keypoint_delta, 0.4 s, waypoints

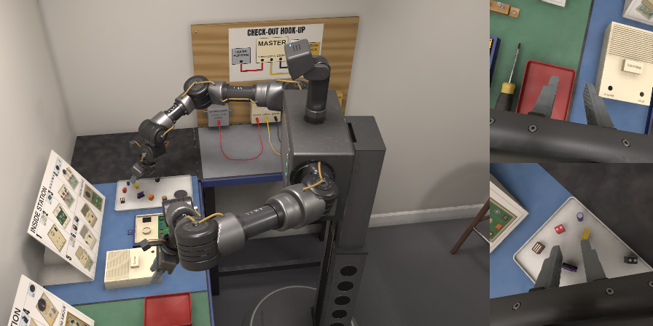R -436 1296 1500, -47 85 23, 44 0 90, 28. L -278 1227 967, -47 88 -6, -13 0 99, 36. Base. Camera 1382, 0 63 78, 100 0 0

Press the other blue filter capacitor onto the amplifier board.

R467520530501500516511500511 L499500500
